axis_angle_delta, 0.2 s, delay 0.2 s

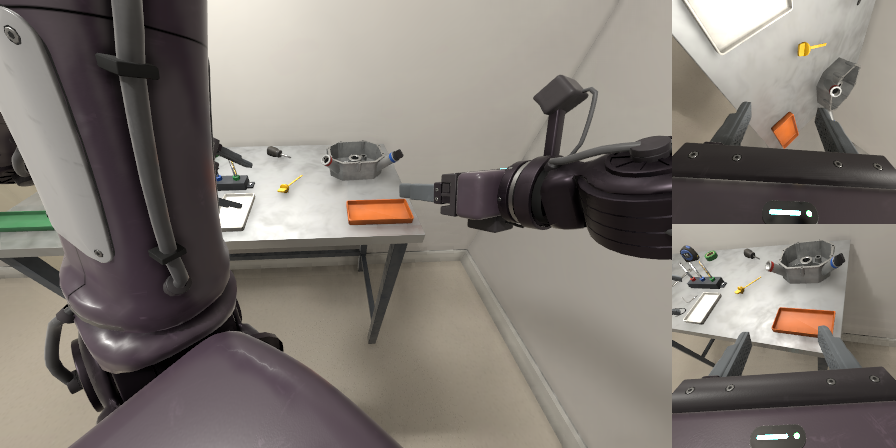R 427 146 187, 33 81 -49, 89 -44 -13, 77. L 268 457 134, 71 3 -71, 67 29 68, 74. Camera 115 57 387, 54 49 -69, 67 -74 0

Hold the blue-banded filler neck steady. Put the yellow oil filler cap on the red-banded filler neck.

right position: 4.0 2.7 -1.4; rotation: 0.59 0.40 -0.70 6.7; gripper: 6.7
left position: 1.6 1.1 -0.9; rotation: 0.81 -0.04 -0.58 16.5; gripper: 6.4
